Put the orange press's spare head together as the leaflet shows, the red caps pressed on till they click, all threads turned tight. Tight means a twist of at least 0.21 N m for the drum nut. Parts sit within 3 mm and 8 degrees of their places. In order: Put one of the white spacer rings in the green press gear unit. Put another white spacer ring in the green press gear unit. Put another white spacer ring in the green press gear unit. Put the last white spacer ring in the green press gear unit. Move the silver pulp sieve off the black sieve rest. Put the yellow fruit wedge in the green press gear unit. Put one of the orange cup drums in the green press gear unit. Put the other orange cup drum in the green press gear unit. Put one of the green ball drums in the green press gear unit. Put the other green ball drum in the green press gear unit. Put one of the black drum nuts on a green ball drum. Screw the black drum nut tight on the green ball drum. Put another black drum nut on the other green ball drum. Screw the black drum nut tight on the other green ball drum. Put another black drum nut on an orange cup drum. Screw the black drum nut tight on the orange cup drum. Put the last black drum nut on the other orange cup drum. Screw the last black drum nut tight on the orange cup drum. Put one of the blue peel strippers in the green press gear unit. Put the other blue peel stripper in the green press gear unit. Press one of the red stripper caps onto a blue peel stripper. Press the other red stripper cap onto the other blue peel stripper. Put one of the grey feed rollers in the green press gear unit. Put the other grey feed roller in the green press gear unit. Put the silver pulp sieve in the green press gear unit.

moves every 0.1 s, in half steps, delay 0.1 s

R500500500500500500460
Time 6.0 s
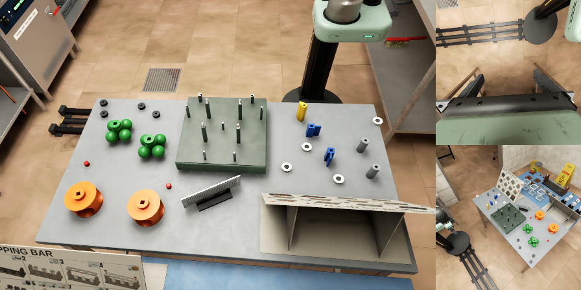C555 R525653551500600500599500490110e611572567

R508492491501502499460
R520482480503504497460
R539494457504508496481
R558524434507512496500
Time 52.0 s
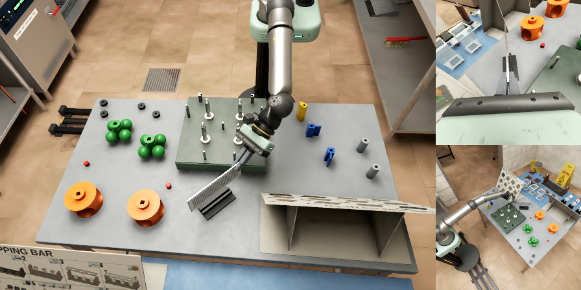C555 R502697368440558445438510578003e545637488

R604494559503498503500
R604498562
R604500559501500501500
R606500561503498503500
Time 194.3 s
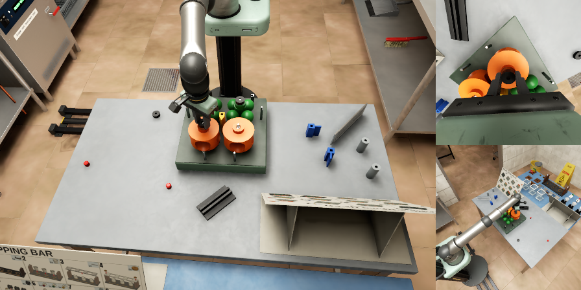C555 R474689404500600500429500571029e476633494

R500502500499616499500
R499502501500618500500
R499502501500618500500
R499502501499616499500
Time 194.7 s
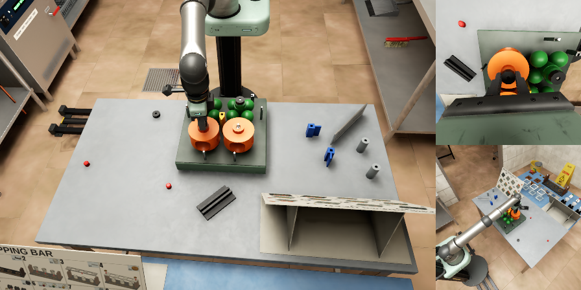C555 R474689404500600500510500599029e477633494

R499502501500616500500
R499502501500618500500
R499502501500618500500
R499502501501616499500
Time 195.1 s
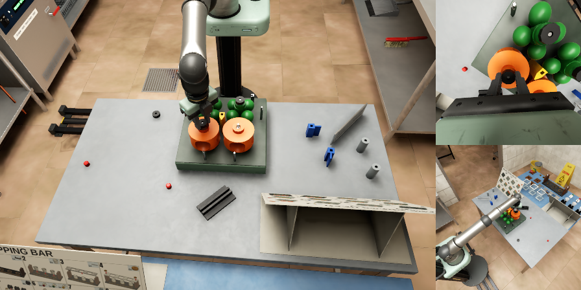C555 R474689404500600499590500544029e478632494

R499502501501616499500
R499502501501618499500
R499502501500618500500
R499502501499616499500
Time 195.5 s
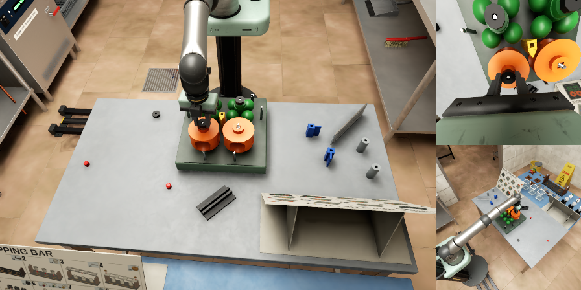C555 R474689404500600500591500458029e480632494

R499502501499616499500
R500502500500616500500e499502501
R500502500500618500500
R500502500499618499500
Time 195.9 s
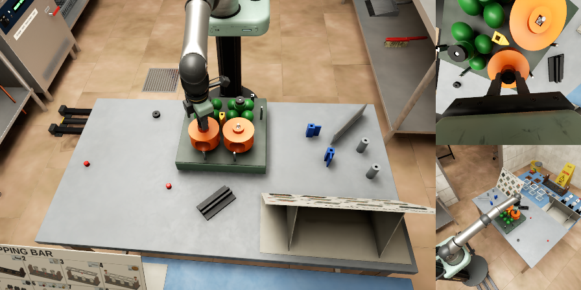C555 R474689404500600500524500403029e480632494

R500502500499616499500
R500502500499616499500
R500502500500616500500
R500502500500610500500
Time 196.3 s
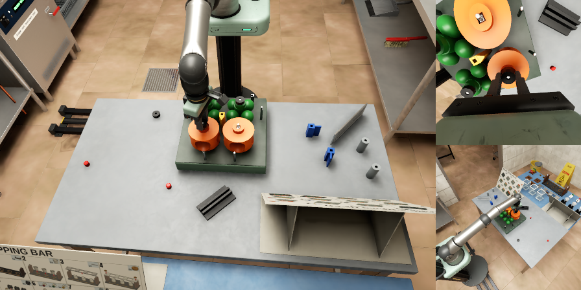C555 R474689404500600500440500420029e481631494

R500502500500584500500
R500502500500550500512
R500502500500524500500
hold
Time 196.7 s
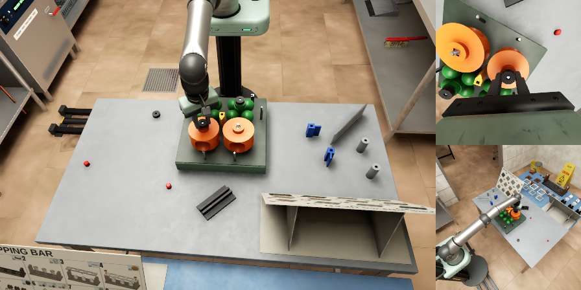C555 R474689404500600500407500463041e482631494

hold
R500498500500490500500
R500500500500450500500
R500500500500406500500
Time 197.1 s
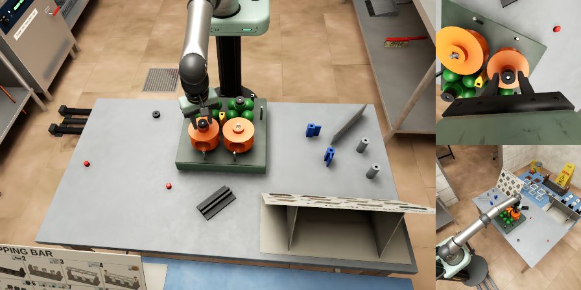C555 R474689404500600500408500462041e482631494

R500500500500386500500
R500500500500384500500
R500500500500384500500
R500500500500384500500
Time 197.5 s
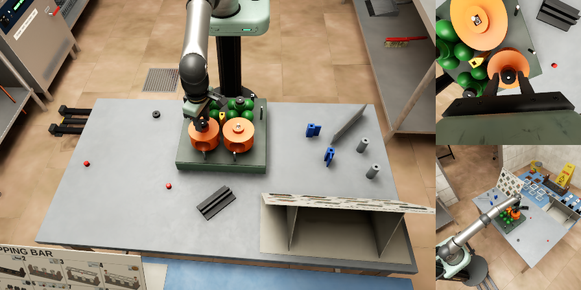C555 R474689404500600500473500404041e481631494

R500500500500384500500
R500500500500384500500
R500500500500384500500
R500500500500384500500
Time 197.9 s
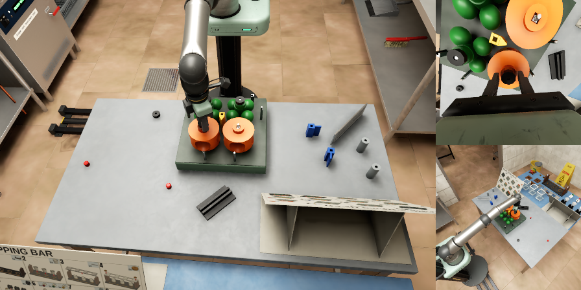C555 R474689404500600500558500419041e479631494

R500500500500384500500e492508500
R500500500500384500500
R500500500501382501500
R500500500500382503500
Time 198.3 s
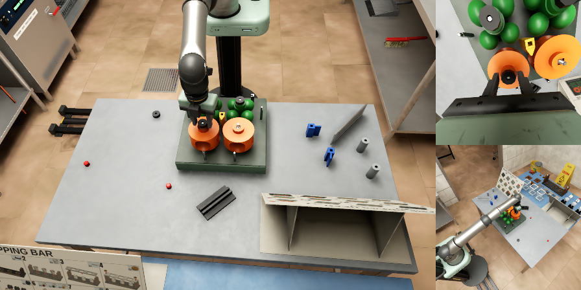C555 R474689404501600500600499494041e478633494

R500500500500384500500
R499498501500384500500
R500502500500384500500
R500500500500384500500
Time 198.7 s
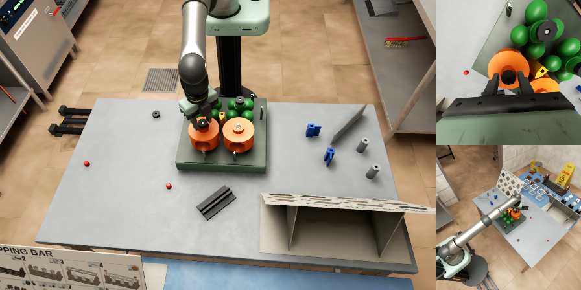C555 R474689404500600500575500567041e478632494

R500500500500384500500
R500500500499384501500
R500500500500382500500
R500500500500382500500
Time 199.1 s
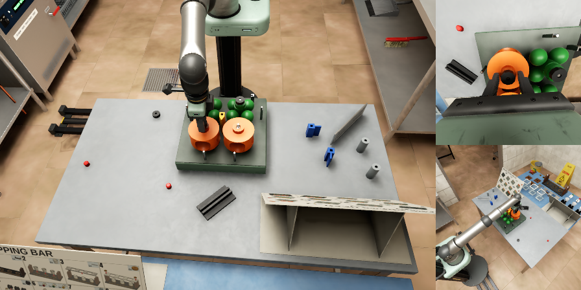C555 R474689404500600500484500599041e477633494

R501502499500384500500
R500498500500390500500
R500500500500418500500e492506500
R499500499500450500479
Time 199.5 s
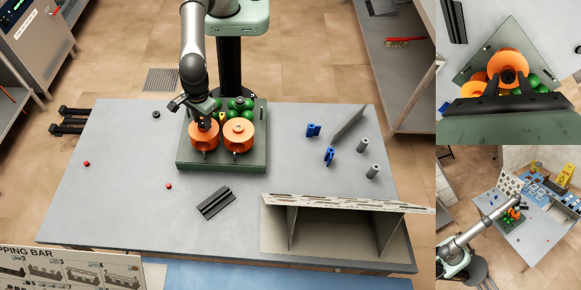C555 R474689404500600500420500560041e477633494

R499500499500478500500
hold
R499500501500500500500
hold
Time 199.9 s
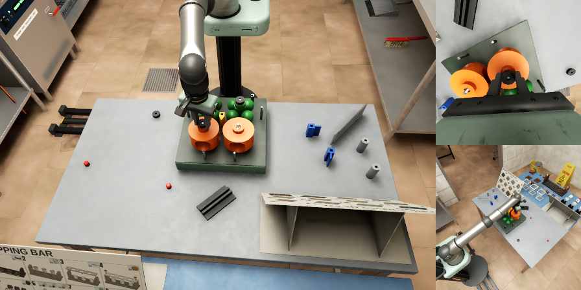C555 R474689404500600500408500540029e476634494

hold
R500500500500550500500
R500500500500600500500
R500500500500616500500
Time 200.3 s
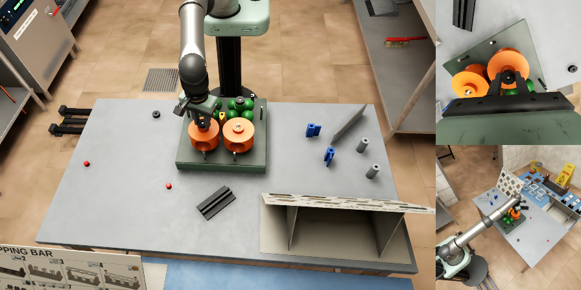C555 R474689404500600500415500553029e476634494

R500500500500616500500
R500500500500616500500
R500500500500616500500
R500500500500616500500
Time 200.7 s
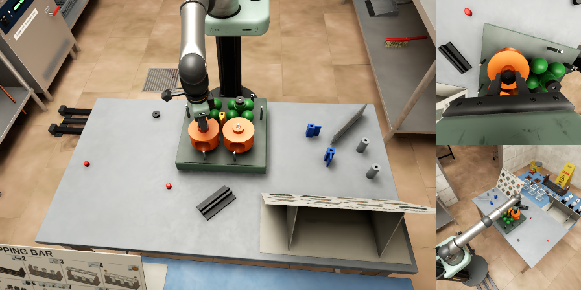C555 R474689404500600500499500600029e477633494

R500500500500618500500
R500500500500618500500
R500500500500616500500
R500500500500616500500
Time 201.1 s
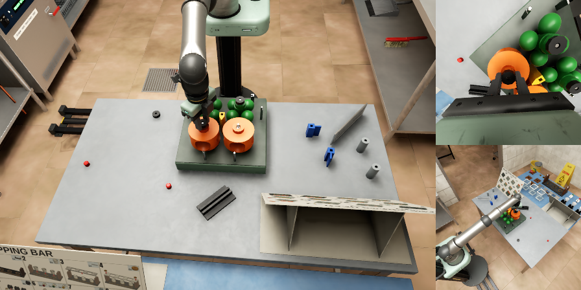C555 R474689404500600500570500571029e478632494

R500500500500616500500
R500500500500618500500
R500500500500616500500
R500500500500616500500e497500503
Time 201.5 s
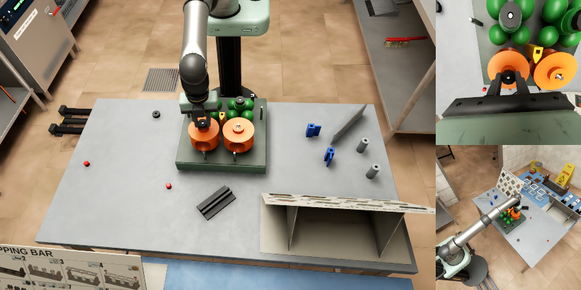C555 R474689404500600500598500479029e479632494

R500500500499618499500
R500500500499616499500
R500500500499616499500
R500500500499616499500
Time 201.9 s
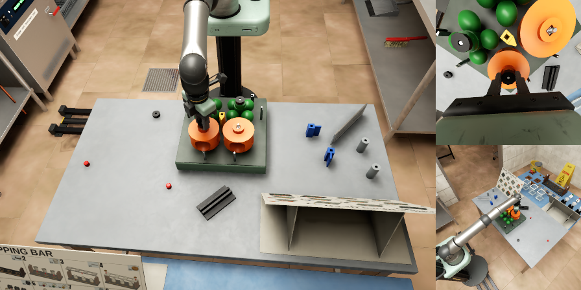C555 R474689404500600500555500416029e479632494

R499500501499616499500
R499500501500618500500
R499500501500618500500
R499500501500616500500
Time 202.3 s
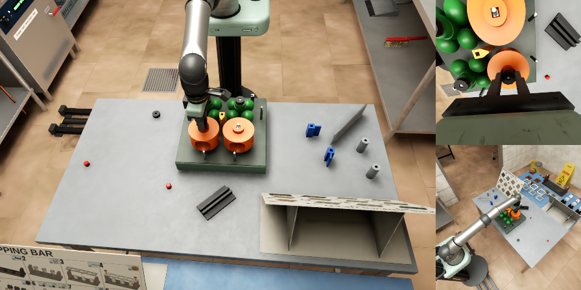C555 R474689404500600500459500409029e481631494

R499500501500610500500
R499500501500584500500
R499500501500550500512
R499500501500524500500
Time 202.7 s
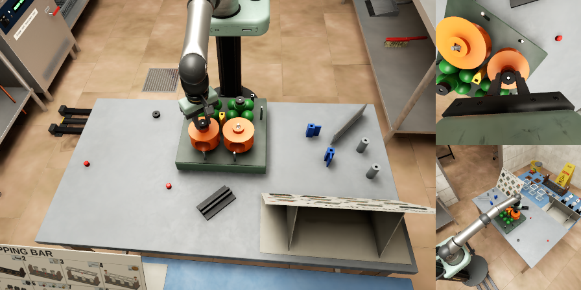C555 R474689404500600500411500454029e482631494

R500500500
hold
R500500500500490500500
R500500500500450500500
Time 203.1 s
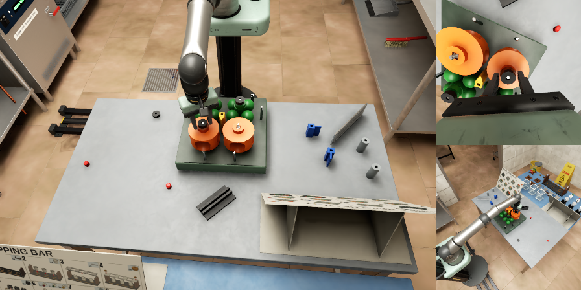C555 R474689404500600500407500463041e482630494

R500500500500406500500
R500500500500386500500
R500500500500384500500
R500500500500384500500
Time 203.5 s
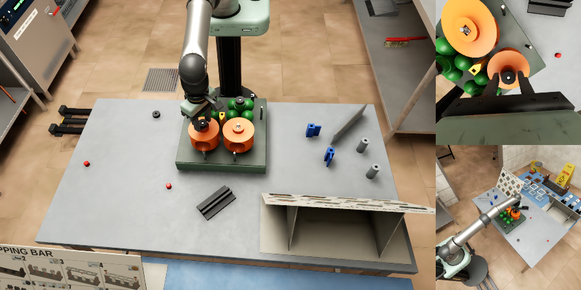C555 R474689404500600500453500412041e481631494

R500500500500384500500
R500500500500384500500
R500502500499382501500
R500502500499382501500e487498502
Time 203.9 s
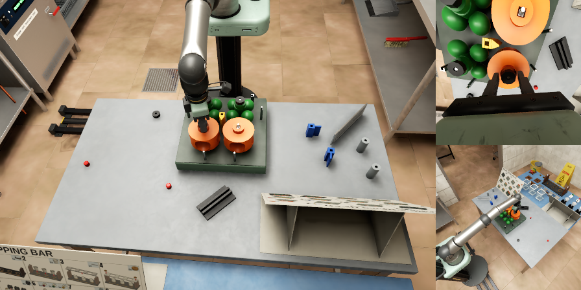C555 R474689404501600500528500404041e480632494

R501498501501384501500
R499500501501384501500
R500500500500384500500
R500500500500384500500
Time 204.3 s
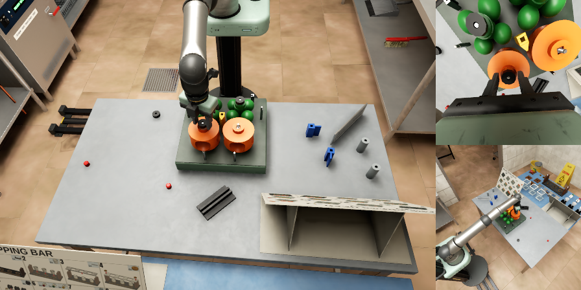C555 R474689404500600500596500473041e478632494

R500502500500384500500
R500500500500384500500
R497498500500384500500
R500500500500384500500
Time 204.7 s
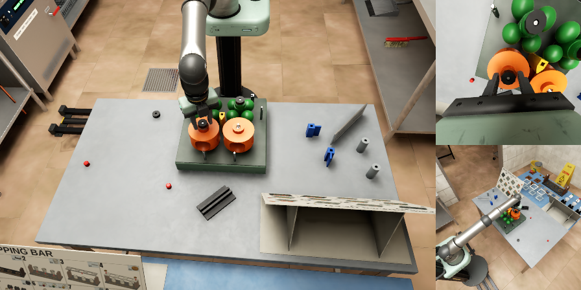C555 R474689404500600500582500558041e477633494

R500500500499384501500
R500500500499382501500
R501500499500384500500
R501500499500384500500
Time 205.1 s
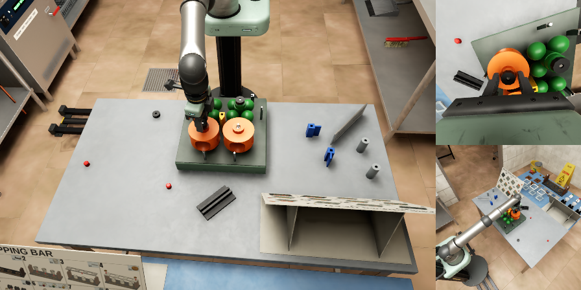C555 R474689404500600500506500600041e477633494

R501500501500384500500
R499500501499384501500
R500502500499388501500
R500500500500418500500
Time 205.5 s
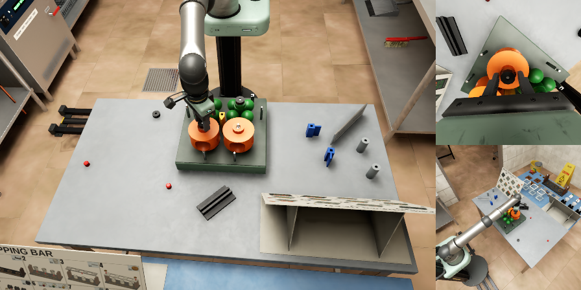C555 R474689404500600500434500575041e476633495

R500498500500450500479
R501500499500476500500
hold
hold
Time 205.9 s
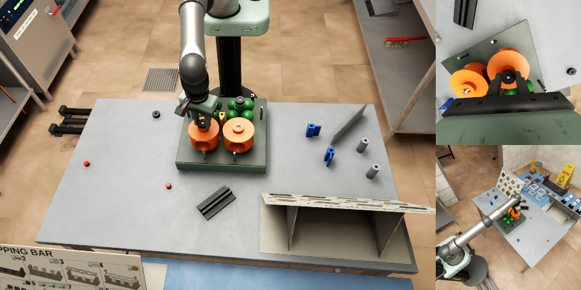C555 R474689404500600500408500540030e476633494

hold
hold
R499500499500546500500e497506500
R499500499500592500500
R499500499500606500500
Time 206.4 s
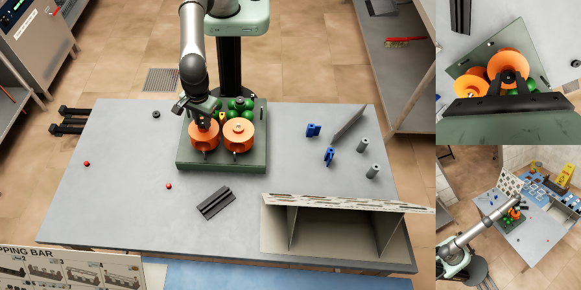C555 R474689404500600500427500568030e476634494

R499500499500606500500
R499500499500608500500
R497500500500610500500
R497500500500608500500
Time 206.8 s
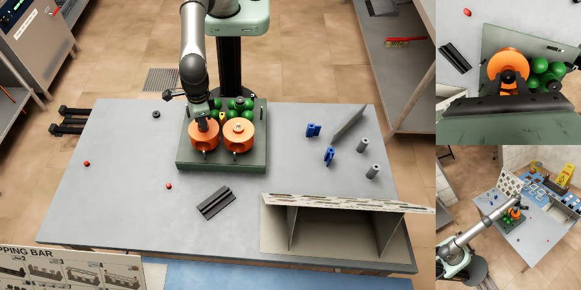C555 R474689404500600500489500599030e476633494

R499500501500608500500
R499500501500608500500
R499500501500608500500
R499500501500608500500
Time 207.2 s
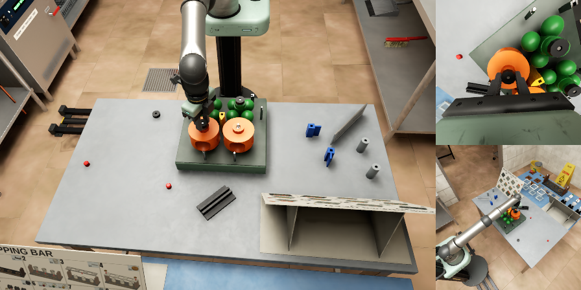C555 R474689404500600499565500576030e477632495

R499500501501608499500
R499500501501608499500
R499500501501608499500
R499500501501606499500
